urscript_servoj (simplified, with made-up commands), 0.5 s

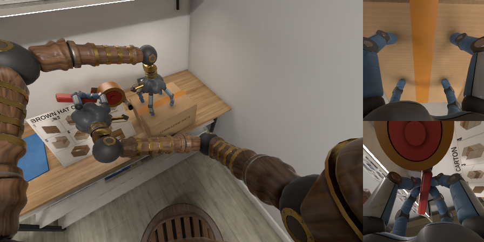R joints -1 45 -76 119 -33 -79 -48, 606 296 383, 90 43 0, -41 86 -32, 17, tips 0 -17 174, 24 8 177, 10 19 175, -14 -6 174. L joints 19 101 -109 85 103 -72 -47, 739 20 193, 0 0 -100, 33 94 0, 156, tips 0 88 179, 88 0 179, 0 -88 179, -88 0 179. Torso joints 320. Base. Camera 111 -12 778, 61 -11 -78, -18 -98 0
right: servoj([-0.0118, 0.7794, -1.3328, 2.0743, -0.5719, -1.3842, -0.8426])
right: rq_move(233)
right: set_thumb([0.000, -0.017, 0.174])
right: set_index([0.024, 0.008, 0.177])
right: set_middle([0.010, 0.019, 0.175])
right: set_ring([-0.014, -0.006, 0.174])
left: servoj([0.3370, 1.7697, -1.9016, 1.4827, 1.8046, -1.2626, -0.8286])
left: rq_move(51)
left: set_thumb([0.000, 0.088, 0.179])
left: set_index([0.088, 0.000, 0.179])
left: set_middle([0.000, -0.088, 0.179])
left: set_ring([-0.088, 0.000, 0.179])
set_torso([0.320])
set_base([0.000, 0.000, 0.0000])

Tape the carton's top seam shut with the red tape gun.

right: servoj([-0.0064, 0.7769, -1.3353, 2.0737, -0.5788, -1.3755, -0.8457])
right: rq_move(252)
right: set_thumb([-0.001, 0.000, 0.164])
right: set_index([-0.006, -0.017, 0.157])
right: set_middle([-0.003, -0.013, 0.151])
right: set_ring([0.008, 0.017, 0.158])
left: servoj([0.3185, 1.7583, -1.9033, 1.4626, 1.7949, -1.2613, -0.8264])
left: set_index([0.087, 0.002, 0.179])
left: set_ring([-0.086, 0.001, 0.179])
set_base([0.000, 0.000, 0.0003])
